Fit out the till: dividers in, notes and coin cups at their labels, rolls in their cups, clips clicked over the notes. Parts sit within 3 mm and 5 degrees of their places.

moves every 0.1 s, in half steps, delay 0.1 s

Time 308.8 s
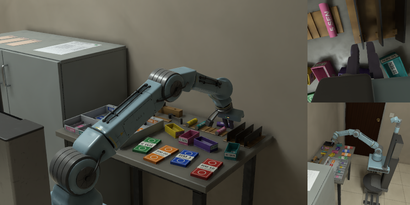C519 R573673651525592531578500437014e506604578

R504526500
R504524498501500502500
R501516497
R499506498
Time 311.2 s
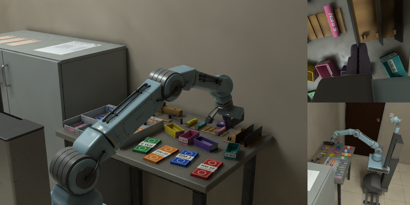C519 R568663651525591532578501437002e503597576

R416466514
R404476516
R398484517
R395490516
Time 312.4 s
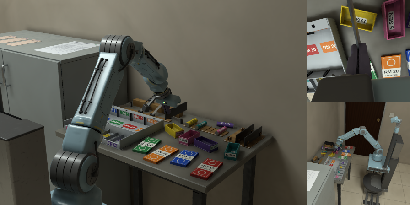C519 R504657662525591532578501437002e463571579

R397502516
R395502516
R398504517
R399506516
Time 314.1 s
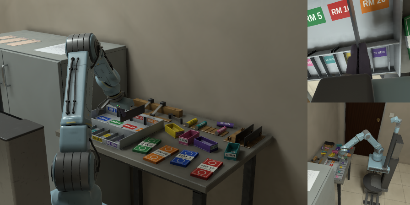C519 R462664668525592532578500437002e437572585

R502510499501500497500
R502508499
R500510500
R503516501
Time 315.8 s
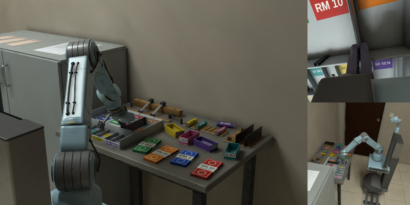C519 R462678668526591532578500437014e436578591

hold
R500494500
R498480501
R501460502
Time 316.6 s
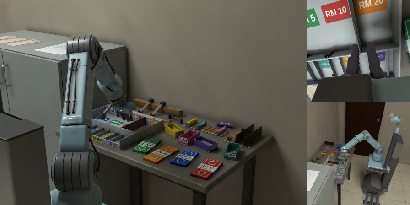C519 R469664667526591532578500437014e440572585

R585472481
R598480478
R601488476
R601494476
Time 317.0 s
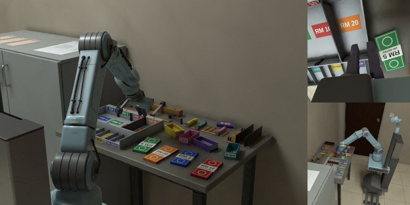C519 R487660663526591532578500437014e452570581

R601498476
R601500476
R599500477
R601500476498500501500
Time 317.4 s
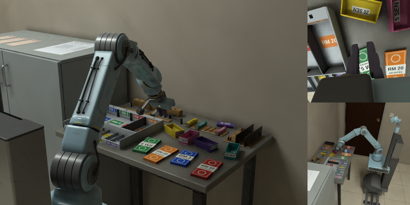C519 R509660657526591532578500437014e466571578

R603502476
R601500476
R601500476
R604500477
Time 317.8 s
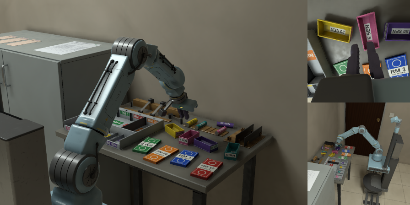C519 R534660652525592531578500437014e480575575

R601500476
R603500476
R601502476
R599504477
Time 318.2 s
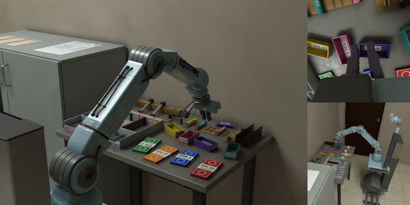C519 R556660646525592531578500437014e494582572

R595506478
R587508480
R569510485
R552512490
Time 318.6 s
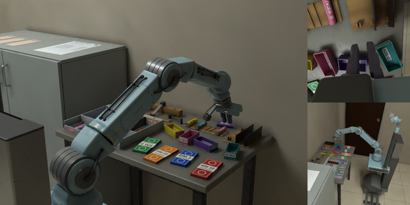C519 R574662642525592531578500437014e505592570

R536516491
R522514495
R511510499
hold
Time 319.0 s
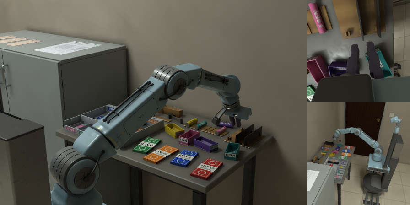C519 R578665641525592532578500437014e508597570

R500502500
hold
hold
hold
R505508504
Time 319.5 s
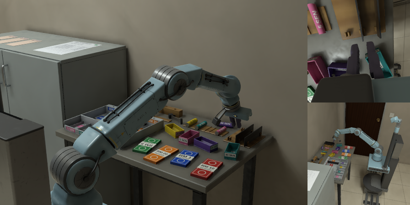C519 R578665641525591532578500437014e508597570

R510520510
R516532516
R516538516
R510538510
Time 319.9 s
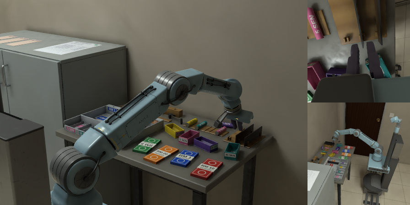C519 R581672644525592531578500437014e511604573

R505534502
R504526498
R504522498
R502516499
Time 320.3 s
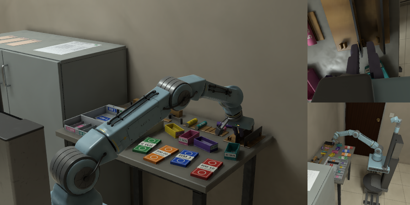C519 R582677644525592532578500437014e512608574

R502508499
hold
hold
hold
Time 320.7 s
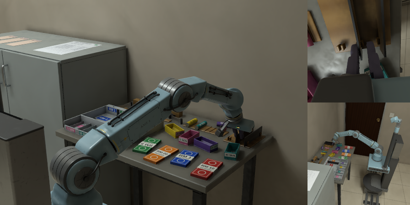C519 R582678644525591532578500437014e512608574

R500500500500500500486
hold
hold
hold
hold
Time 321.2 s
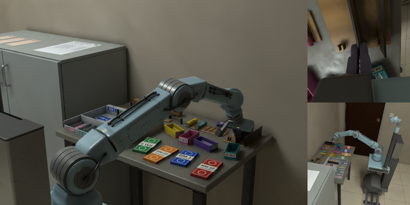C519 R582678644525591532578500437002e512609574

hold
R500492500
R500480500
R500470500
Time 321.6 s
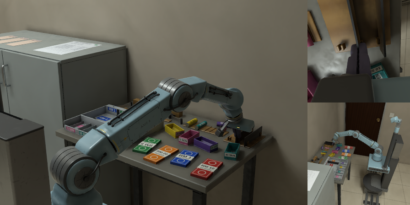C519 R582677644525592532578500437002e512608574

R498462501
R490454503
R474444507
R452444513
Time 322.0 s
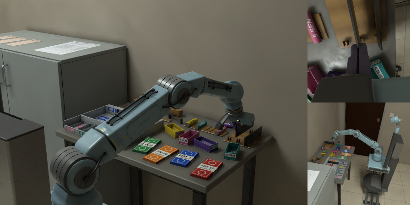C519 R580668645525591532578500437002e509602573

R428452519
R411466524
R399478528
R396488527e445450503
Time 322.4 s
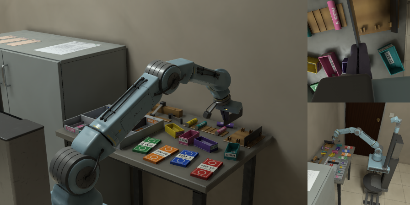C519 R564659649525591532578500437002e498588574

R396494527e446458505
R396498527e442462511
R396500530e438466516
R396500530e438472516
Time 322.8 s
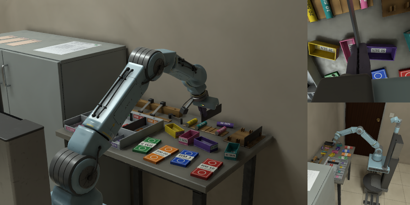C519 R538658656525591532578500437002e485580576

R397500529e438478516
R396500527e438480516
R396500527e438482516
R399498528e438486516
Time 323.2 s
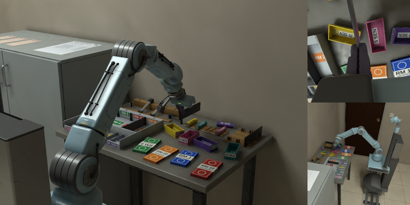C519 R519658661525592531578500437002e471575580

R397500529
R395500528
R396500527
R397500529
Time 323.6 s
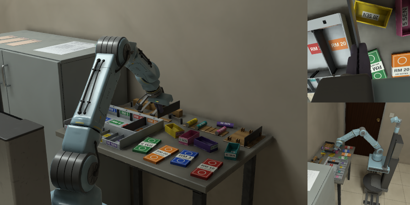C519 R496658668525592531578500437002e457573583

R397500529
R397500529
R395502528
R399504528
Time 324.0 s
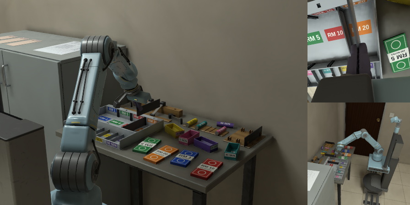C519 R473658674525592531578500437002e444574587

R401506527
R411508526
R425510521
R444512515
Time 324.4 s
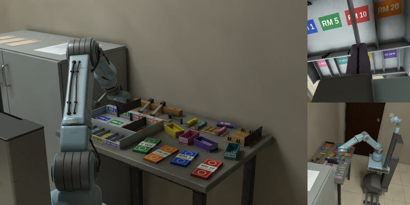C519 R453659680526592531578500437002e433578590

R462516509
R477514508
R490510503
R496506502
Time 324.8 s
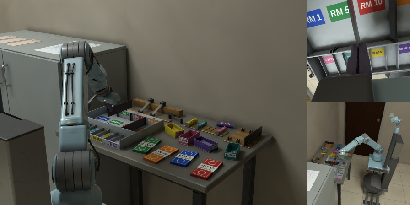C519 R446662682526592531578500437002e430580592

hold
hold
hold
R502516499
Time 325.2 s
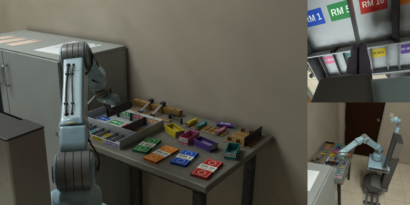C519 R445663682525592531578500437002e430581592

R502530499
R503532501
R501526502
R500530500
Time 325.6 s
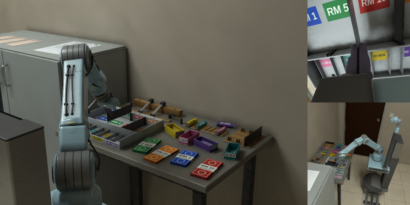C519 R446669682525592531578500437002e430583594

R500538500
R502542499
R503534501
R500522500
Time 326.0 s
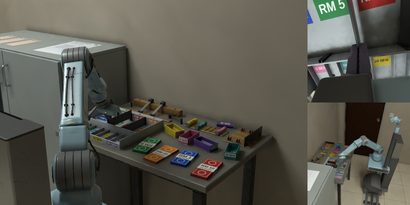C519 R446676682525592531578500437002e429586597

R501516502
hold
hold
R500502500502500499510
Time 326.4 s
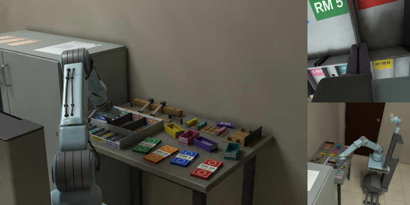C519 R446678682525592531578500437002e429587597

R500502500502500499508
hold
hold
R500498500
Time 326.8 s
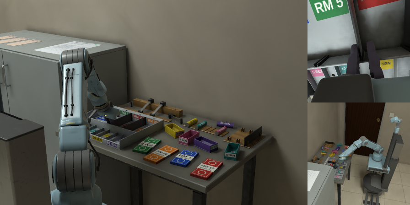C519 R446678682526591532578500437014e428587597

R500486500
R501468502
R504454500
R511448496
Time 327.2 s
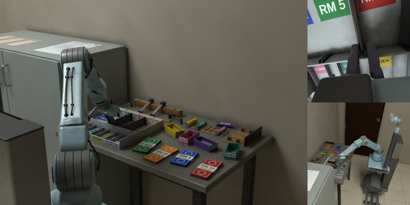C519 R446671682526591532578500437014e429585595

R539452488
R566462480
R589474472
R594482467
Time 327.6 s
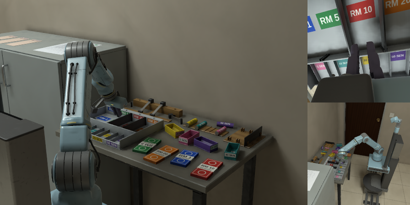C519 R459664678526591532578500437014e437578590

R600490466
R603496467
R604498466
R602500465
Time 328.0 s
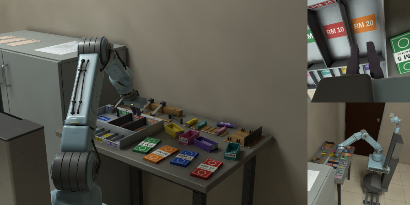C519 R481663670526591532578500437014e450574586

R603500467
R603500467
R602500465
R600500466
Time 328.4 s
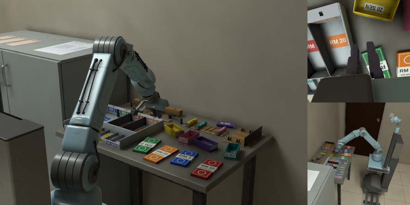C519 R503663663526591532578500437014e463574582

R601500468
R603500467498498501500
R604498466
R602500465
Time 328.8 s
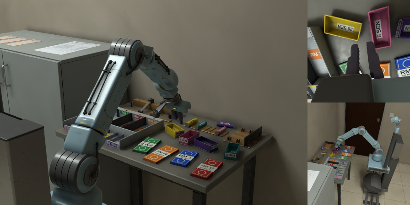C519 R526662655525592532578500438014e478576577

R600502466
R601500468
R603500467
R603500467
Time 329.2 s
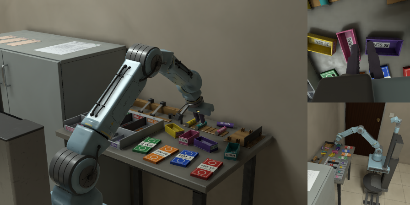C519 R550663647525592531578500438014e491581572

R602502465
R600502466
R600504466
R595506469
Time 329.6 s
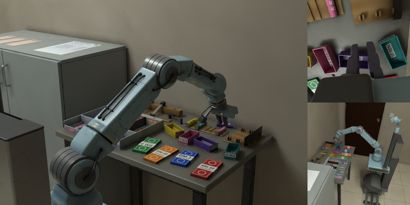C519 R569663640525592532579500438014e504589568

R581510474
R565512478
R545514487
R529514491
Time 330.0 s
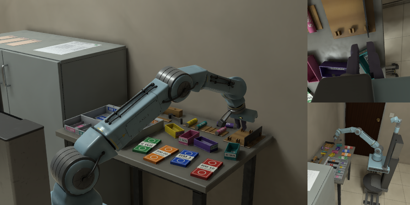C519 R585666635525592532579500438014e513599566

R516512496
R508508498
hold
hold
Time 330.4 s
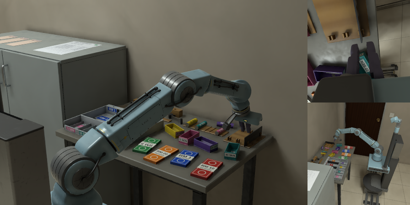C519 R586668635525592532578500438014e514601566

hold
hold
R506510511
R513520520
R515532519
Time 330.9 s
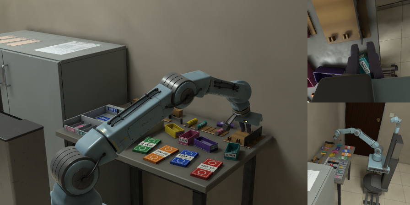C519 R588671638525592532579500438014e515605568

R510536510
R506536503
R504530500
R504520498
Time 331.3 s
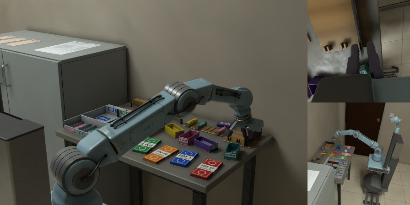C519 R589678638525592532578500438014e517611570

R504510498
hold
hold
hold
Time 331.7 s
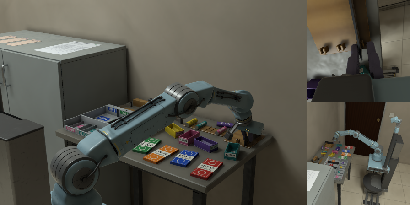C519 R590678638525592532578500438014e517612570

R500500500500500500486
hold
hold
hold
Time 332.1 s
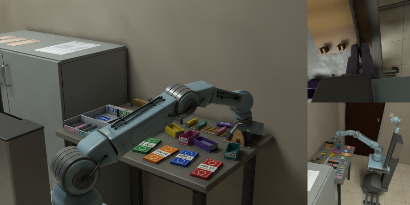C519 R590678638525592532578500438002e517612570

hold
hold
R500494500
R500482500
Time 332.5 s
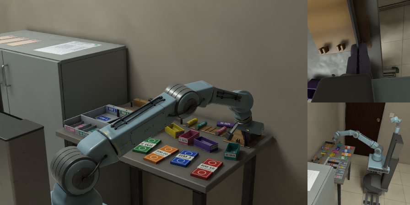C519 R590678638525592532578500438002e517612570

R500466500
R498456501
R489450504
R475444509
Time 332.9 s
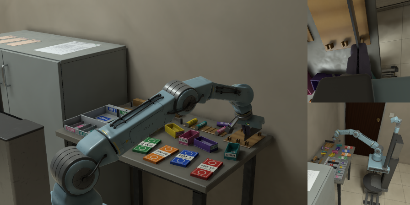C519 R589669638525592532578500438002e515608569

R451444518
R424454528
R406466533e449430503
R397480536
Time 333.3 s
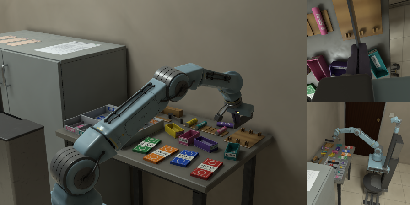C519 R574659644525591532578500438002e506594570

R397490536
R395496537
R395498537
R397498536
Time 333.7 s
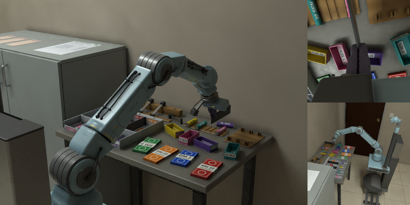C519 R551658652525591532578500438002e493583573

R397500536
R397500536
R397500536
R395500537
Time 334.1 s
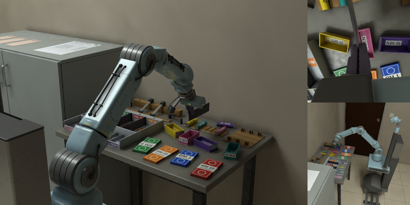C519 R529658660525592532578500438002e480578578

R395500537
R396500539
R397500536
R397500536
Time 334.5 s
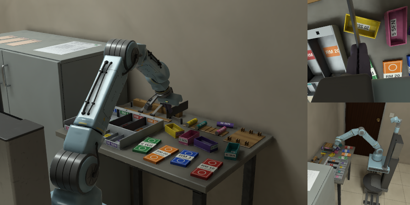C519 R503658669525592531578500438002e466576583

R397500536
R397500536
R397500536
R395500537
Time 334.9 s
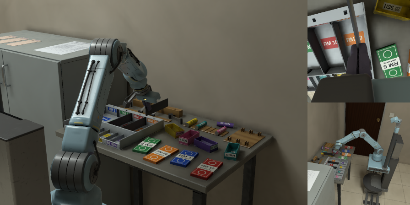C519 R483658676525592531578500438002e453577588

R396500539
R395500537
R397500536
R395500537
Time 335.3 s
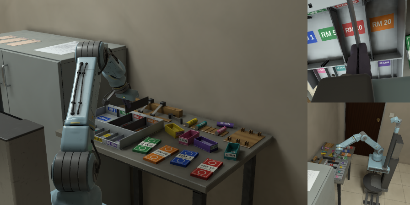C519 R460658684525592531578500438002e440580592

R398504538
R399506537
R408508532
R423512526
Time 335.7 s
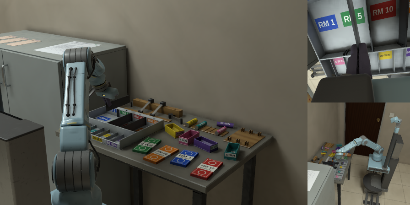C519 R437659692525592531578500438002e428588598

R443514520
R460514515503502501500
R477512508
R490510503500500500500
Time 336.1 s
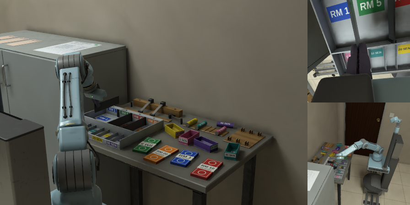C519 R429662695525591532578500437002e423593600

R496508502
hold
hold
hold
R500508500
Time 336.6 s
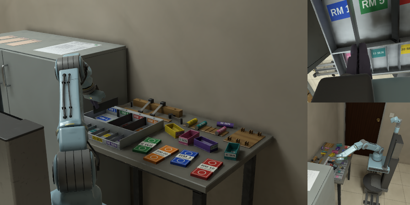C519 R429663695525592532578500437002e423594601

R503516501502500499500
R503514501
R500508500
R500508500
